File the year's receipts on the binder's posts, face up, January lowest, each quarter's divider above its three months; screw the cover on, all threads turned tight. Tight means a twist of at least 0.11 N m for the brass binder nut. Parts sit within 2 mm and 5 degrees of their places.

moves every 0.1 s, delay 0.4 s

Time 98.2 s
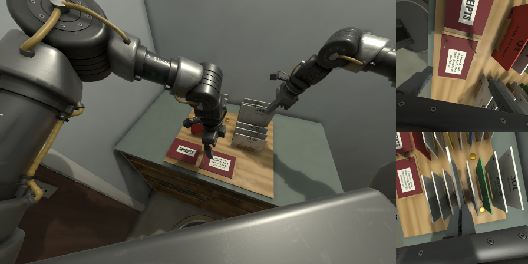C550 R580601364471595510533500594003e636533308 L519615327519597512533482593110e452516311

R464512473481500507500e486508517 L501495502518500494500
R465512473481500508500e487511516 L501494502518500494500
R465513473481500507500e487514516 L501494502518500494500e512506500
R465513473481500507500e488516516 L501495501514500495500e509510503
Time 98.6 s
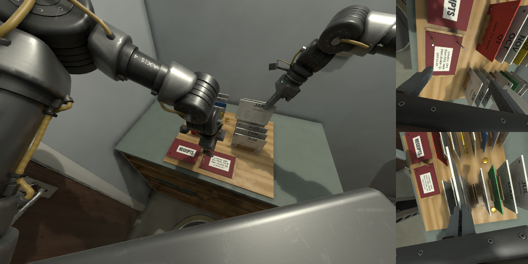C550 R570596357466594493533518593003e630528313 L519612329528589537530456585110e451514310

R464513473481500507500 L501497500509500497500e505510504
R464513474482500507500 L500498501505500498500
R467513475483500507500
R476510481488500505500
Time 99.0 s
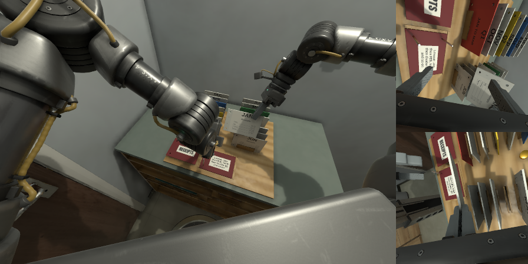C550 R556601346457585470530545584003e624533320 L520610329535574557525434571110e455515310

R485506488492501503500
R493502494
hold
hold
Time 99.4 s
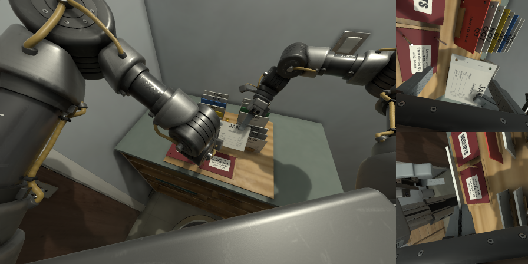C550 R543606337451573452525565572003e621540324 L520610329537570562523429566110e456517310

hold
hold
hold
L501500499
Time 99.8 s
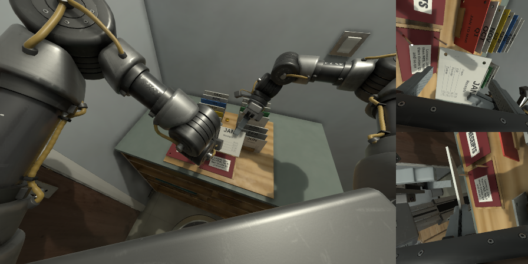C550 R539608334449568447524570567003e620543325 L520610330536570562523429567110e456517311

L502502500
L503507506e494515507
L504512511e489526512
L503512512e489525511
L502509508
L501504503
L501501500
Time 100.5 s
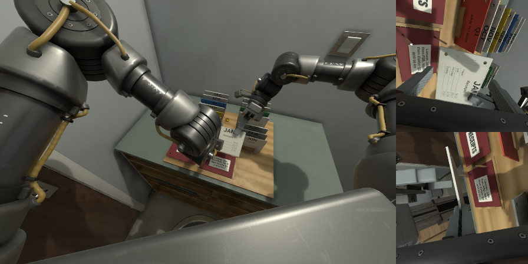C550 R539608334449568447524570567003e619543325 L521611331536570562524429567110e454522313

hold
L500500500500500500487
hold
R499500500
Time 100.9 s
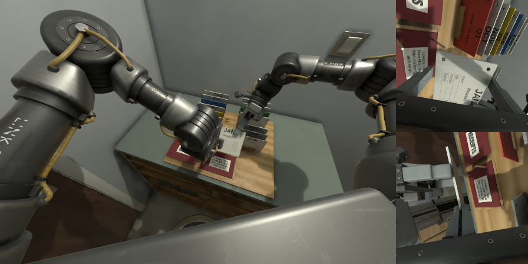C550 R540608334449568447524570567003e620543325 L522615334536570562523429567110e453526314

hold
hold
hold
L500500500500500500490
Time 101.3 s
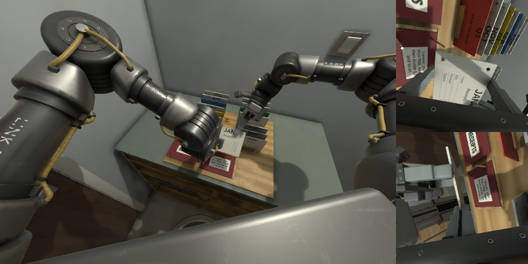C550 R539608334449568447524570567003e620543325 L522615334536570562523429567104e453526314

hold
hold
hold
hold
R499500500500500500517
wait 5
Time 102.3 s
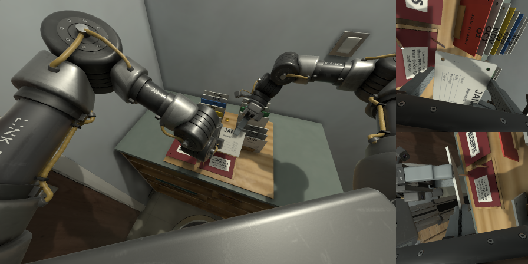C550 R539608334449568447524570567003e619543325 L522615334536570562523429567104e453527315

R501498501
R502495504 L500500499499500500500
R506491510502500500500 L499502498497500501500
R512489516505500499500 L498505497492500502500
R519494517509500497500 L497510495488500504500
R525504513514500495500 L497513494484500506500
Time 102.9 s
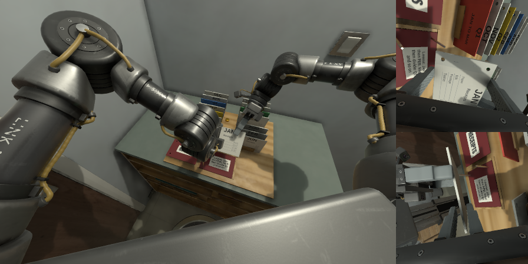C550 R539608334449568447524570567020e619543325 L522615334536570562523429567104e453527314

R528511510517500493500 L497514493482500507500
R530514507518500493500 L498514492482500507500
R529515507519500493500 L497515492482500506500
R529515507519499493500 L496515493481500506500
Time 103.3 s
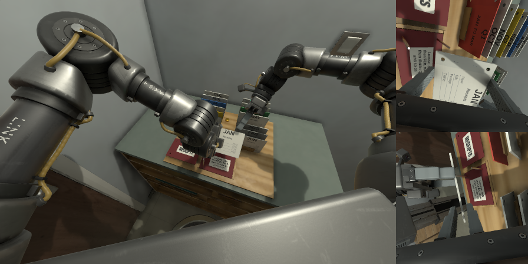C550 R544605339450572452525566571020e620539324 L521617333534577554525437573104e451527315

R528515507518500493500 L496514493481500506500
R528514508519500493500 L496514493482500507500
R528514508518500494500 L497514493483500507500
R529513507518500494500 L498513493484500506500
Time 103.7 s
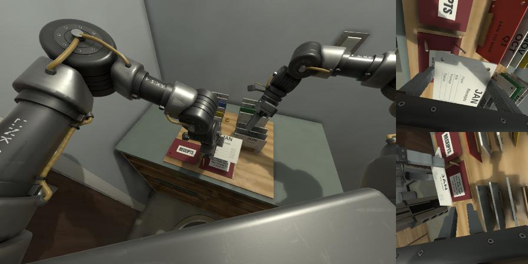C550 R555610343457586472530543585020e628538318 L520623330526591533531460586104e449530316

R524511505515500494500 L498510494487500504500
R516507504511500496500 L498506497492500503500
R507504503506500498500 L498502499
R502501501502500499500
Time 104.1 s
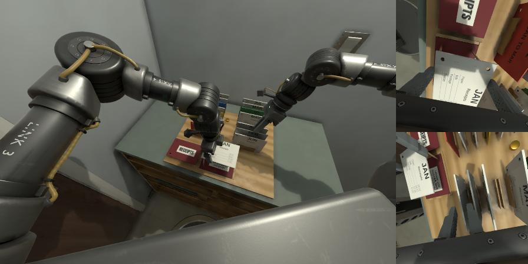C550 R569616347466594498533514593020e639541307 L519630327516599506533489594104e453535317

hold
hold
hold
R500501500 L500500500
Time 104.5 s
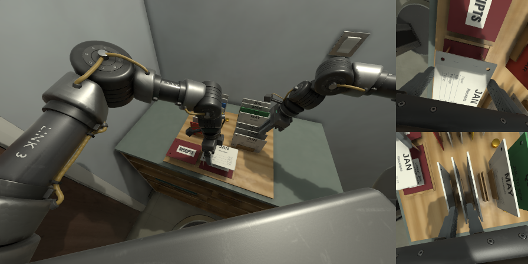C550 R574619348470595510533500594020e641543303 L518632326513599496534500594104e454537317

R500503500 L500502500
R500505500 L500505500
R500507500 L500509499
R499509500 L500513499
R499509500 L500517500
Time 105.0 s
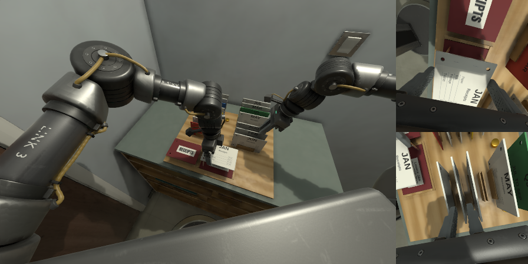C550 R574619348471595510533500594020e641543303 L518632326513599496533499594104e454537317

R499509500 L500522500
R500509500e499500501 L500526500
R500509500 L500527500
R500508500 L500525500
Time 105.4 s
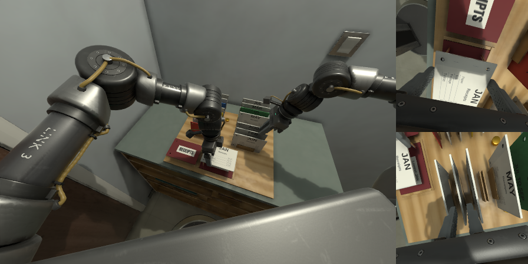C550 R574623349471595510533500594020e641544304 L518636326513599496534499594104e455541317

R499508500 L500517500
R499506500 L500509500
R500504499 L499504500
hold
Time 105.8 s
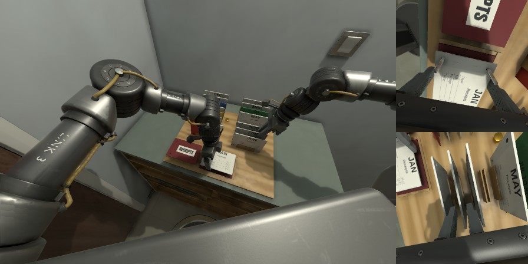C550 R575626349471595510533500594020e641544304 L518646326513599496533500594104e457548317

R500500500 L499501499
hold
R499499500500500500480 L499501499500501500510
hold
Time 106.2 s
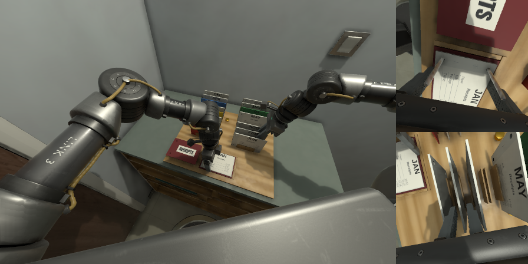C550 R574628349471595510533500594020e641545305 L518650326513599496533500594104e457550317

hold
R500500500
hold
hold
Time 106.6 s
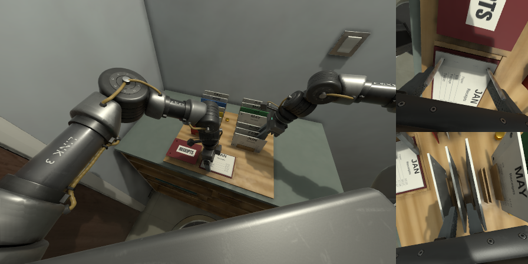C550 R574628349471595510533500594020e641545305 L518650326512599495534500594104e457550317

R500500500
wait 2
R500494500 L499494499
R500485500 L499484499
R499468500 L500466501504499498500
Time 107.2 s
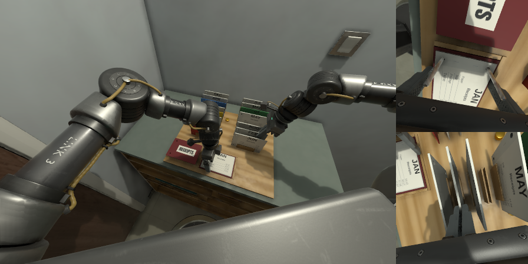C550 R574628349471595510533500594003e641545305 L518650326512599496534500594110e457550317

R499454500 L501451502507500497500
R499446500 L501452502512500495500
R499445499e498475496 L500462502516500494500
R494454498497500501500 L501472502518500494500
R488466496493500502500 L502477504518500494500
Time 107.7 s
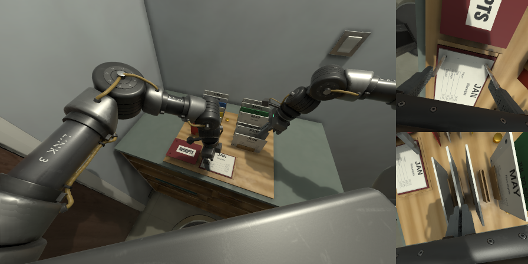C550 R574620349470595510533500594003e641541303 L518641326514599499534496594110e454541317

R481485493488500504500e486483512 L502479504518500493500e497481496
R474499490484500506500e483488517 L502479504518500493500
R470507488482500507500 L501478504519500493500
R469509487481500507500 L502478503519500493500
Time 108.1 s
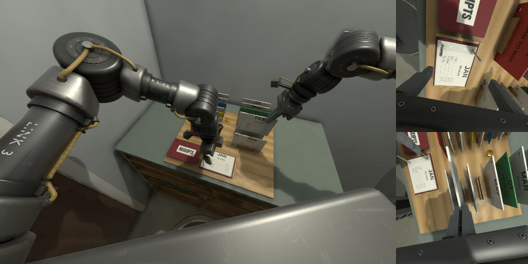C550 R573600348470595508533502594003e640533303 L519626327521595521533473591110e449531317

R469511487481500507500 L501479502518500493500
R469511487481500507500 L501480502517500494500
R470511488482500507500 L501485502512500496500
R470510487482500507500 L501491501507500498500
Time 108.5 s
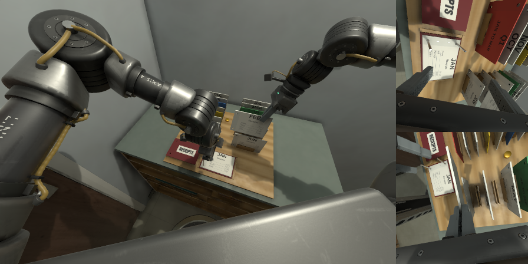C550 R563599344463592487532526591003e633531311 L520617329530584544529448580110e450524314

R470511487482500507500 L500496500503500499500
R471511488483500506500
R478508491487500504500
R486505494492501503500
